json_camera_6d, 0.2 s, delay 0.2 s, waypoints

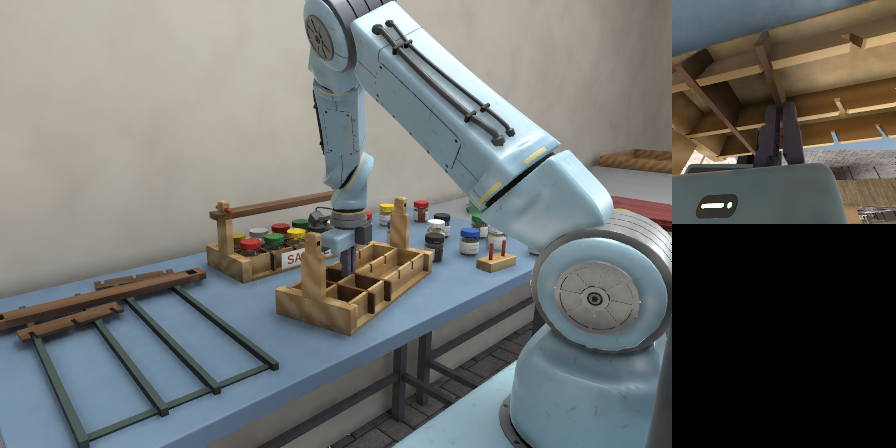R 25 87 939, 2 96 26, 54 -23 81, 5. Base. Camera 383, 0 -97 -26
{"arm": {"position": [0.025, 0.087, 0.939], "rotation": [-0.841, -0.130, 0.524, 0.540, -0.231, 0.809], "gripper": 0.005}, "base": [0.000, 0.000, 0.000]}

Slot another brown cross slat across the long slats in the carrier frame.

{"arm": {"position": [0.025, 0.089, 0.940], "rotation": [-0.842, -0.130, 0.524, 0.540, -0.231, 0.809], "gripper": 0.013}, "base": [0.000, 0.000, 0.000]}
